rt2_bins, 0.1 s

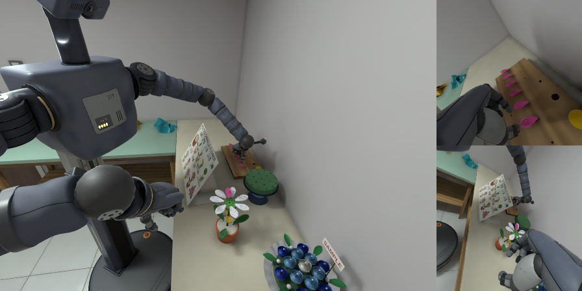R 440 -180 404, 0 1 -100, 0 100 1, 17, tips 15 24 124, 16 69 125, 6 43 74, -10 40 66, -21 39 60. L 450 558 107, 1 8 -100, 56 -82 -6, 12, tips 16 -28 125, 15 -66 126, 6 -43 74, -9 -41 66, -21 -39 60. Base. Camera 664 -408 802, -30 79 -53, 92 38 5

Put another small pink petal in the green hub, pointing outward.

0 128 128 128 128 128 128 209 128 128 128 128 128 128 128 128 128 128 128 128 128 128 128 128 128 123 128 128 128 215 127 130 128 127 126 128 128 128 128 128 128 128 128 128 128 128 128 128
